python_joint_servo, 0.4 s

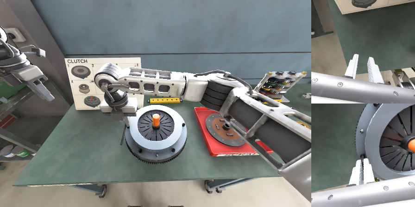R joints 79 -7 -84 83 -101 96 90, 364 121 139, 0 0 -100, -2 -100 0, 5. L joints 85 73 -71 95 -90 104 1, 420 419 233, 0 0 -100, -34 -94 1, 24. Torso joints 469. Base. Head 0 45. Camera 121 0 495, 71 0 -71, 0 -100 0
right.servo_j([1.386, -0.126, -1.464, 1.440, -1.767, 1.675, 1.570])
right.gripper.move(0.005)
left.servo_j([1.486, 1.280, -1.242, 1.656, -1.568, 1.822, 0.021])
left.gripper.move(0.024)
torso.move(0.469)
base.move(0.000, 0.000, 0.000)
head.move(0.001, 0.786)

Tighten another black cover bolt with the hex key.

right.servo_j([1.346, -0.148, -1.411, 1.410, -1.819, 1.720, 2.416])
right.gripper.move(0.000)
left.servo_j([1.489, 1.279, -1.240, 1.655, -1.567, 1.827, 0.022])
torso.move(0.467)
